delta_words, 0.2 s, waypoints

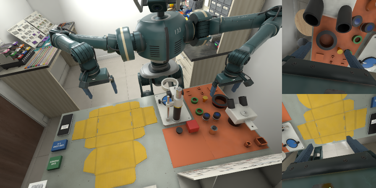R -239 421 423, 0 100 0, -99 0 -15, 110. L 364 564 488, -1 100 0, -99 -1 -15, 110. Base. Camera 667, -10 73 68, 99 14 0

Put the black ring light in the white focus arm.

R right 0 L right 10 down 24 tipaway 0 B499500500
